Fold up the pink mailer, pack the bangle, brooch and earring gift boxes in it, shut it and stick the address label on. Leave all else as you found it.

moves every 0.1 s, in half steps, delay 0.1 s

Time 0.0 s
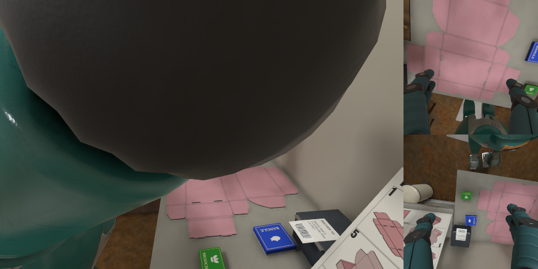C519 R497531337500600500473500596126t500425646i512574647m488574647e501496266 L513560408500600500528500404126t500575645i512426647m488426647e468518465

hold
R500496500e506502502 L500496500
R498484499e516504509 L500484500e504500500
R498470499501500498500e521498513 L498468499501500498500e505496498
R498458499e518488514 L500456500e502482496
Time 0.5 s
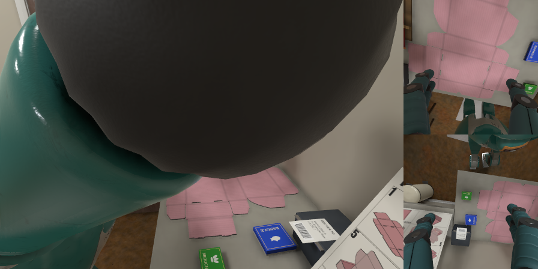C519 R497528337500600501473499596126t500425646i512574647m488574647e502496267 L513557408500600500528500404126t500575645i512426647m488426647e469518465

R498448499e515478517 L498446499e501470492
R498448499e509472515 L498446499e499464493
R498452499499500497500e502468510 L500450500501500498500e494462493
R497458501e500468506 L500458500e493464495
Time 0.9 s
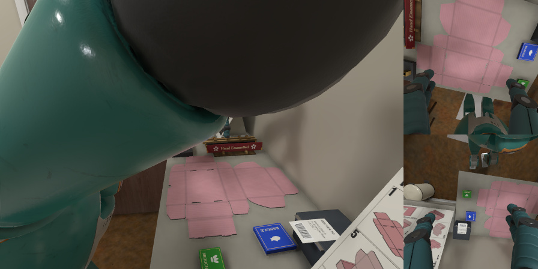C519 R496517337501600501473499596126t500425646i512574647m488574647e505492269 L513546408501600501528500404126t500575645i512426647m488426647e469512463

R498462499e497468503 L498462499e492464494
R498462499e496468500 L498460499e490462493
R498460499e493464501 L500458500e488458493
R498458499e489462500 L500458500e486456492
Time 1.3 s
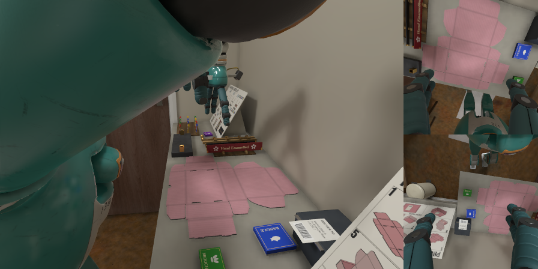C519 R496508336502600501473500596126t500425646i512574647m488574647e505485271 L513536408502600501527500404126t500575645i512426647m488426647e467504462

R500462500501500498500e489468500 L498464499e486460492
R500468500e491474501 L498468499501500498500e486466492
R500470500500500500500e489474500 L500470500e485466489
R500470500e485472500 L502470501500500500500e482464486
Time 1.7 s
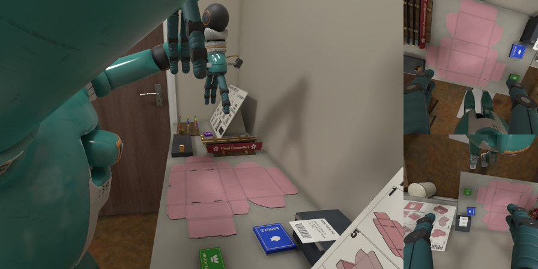C519 R496500336503600501473500596126t500425646i512574647m488574647e502478271 L512528408503600501528500404126t500575645i512426647m488426647e464495460

R502474501499500502500e484476502 L502476501499500502500e479466483
R506482502e478478500 L502486501498500504500e476470479
R509498504498500504500e486490498 L504504502498500504500e487490484
R507508503 L504512502
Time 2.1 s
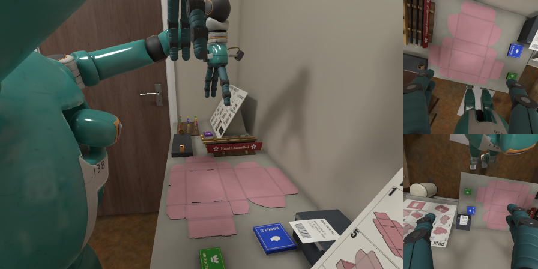C519 R496494337502600501473500596126t500425646i512574647m488574647e499472271 L513523408501600500528500404126t500575645i512426647m488426647e460487456

L504514502
R500494500
hold
R496496498 L496494498500500500500
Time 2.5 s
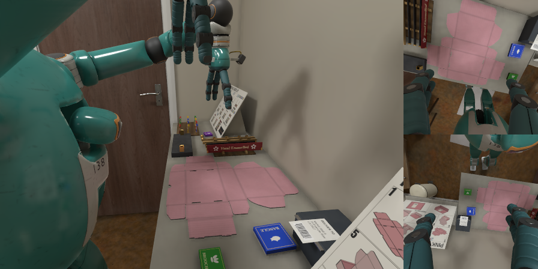C519 R497496337500600500473500596126t500425646i512574647m488574647e498472271 L514526408500600500528500404126t500575645i512426647m488426647e460488455

B499501499
B498505497
B497511495
R497496503500500500500 B496516492
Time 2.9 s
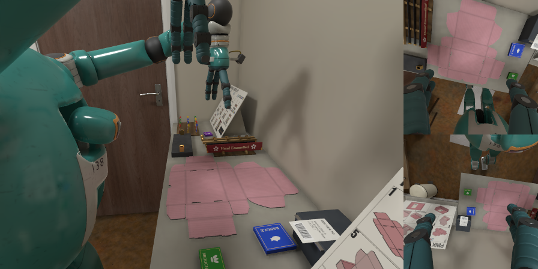C519 R497496337500600500473500596126t500425646i512574647m488574647e497472271 L513525408500600500527500404126t500575645i512426647m488426647e459488456

B494521490
B493525487
B492529485
B491532484
